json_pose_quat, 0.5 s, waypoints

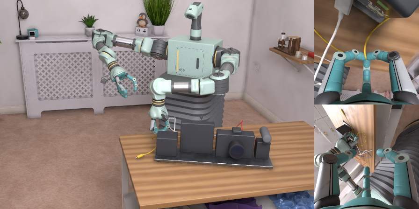R 415 -216 191, 26 70 -67, -93 -2 -38, 56, tips 0 -36 147, 32 18 146, -31 18 147. L 530 13 52, 0 0 -100, 99 -17 0, 0, tips 0 6 133, 6 -5 133, -7 -4 135. Base. Camera 2039 725 854, -84 -40 -36, -44 90 2
{"right": {"position": [0.415, -0.216, 0.191], "rotation": [0.384, -0.701, 0.585, 0.138], "gripper": 0.056, "thumb": [0.000, -0.036, 0.147], "index": [0.032, 0.018, 0.146], "middle": [-0.031, 0.018, 0.147]}, "left": {"position": [0.530, 0.013, 0.052], "rotation": [0.001, -0.764, -0.645, 0.000], "gripper": 0.000, "thumb": [0.000, 0.006, 0.133], "index": [0.006, -0.005, 0.133], "middle": [-0.007, -0.004, 0.135]}, "base": [0.000, 0.000, 0.000]}

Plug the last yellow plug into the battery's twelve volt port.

{"right": {"index": [0.031, 0.018, 0.146], "middle": [-0.032, 0.018, 0.146]}, "left": {"position": [0.527, 0.006, 0.066], "rotation": [-0.007, -0.774, -0.634, 0.000], "gripper": 0.016, "thumb": [0.000, -0.011, 0.119], "index": [-0.016, 0.009, 0.111], "middle": [0.017, 0.010, 0.109]}}
